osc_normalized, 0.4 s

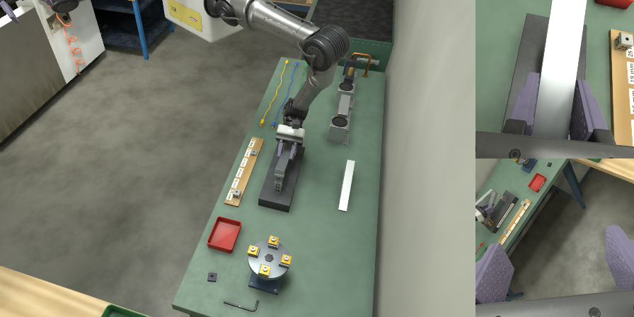R 593 -13 600, 5 79 -61, 94 -25 -25, 94. L 116 572 113, 71 41 -57, 49 -87 0, 32. Base. Camera 849 1121 1026, -47 -51 -72, -73 68 -1

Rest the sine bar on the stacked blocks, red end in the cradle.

[0.000, 0.000, 0.000, 0.000, 0.000, 0.000, -1.00, -0.003, 0.003, -0.065, 0.000, 0.000, 0.000, 0.56, 0.000, 0.000, 0.000]
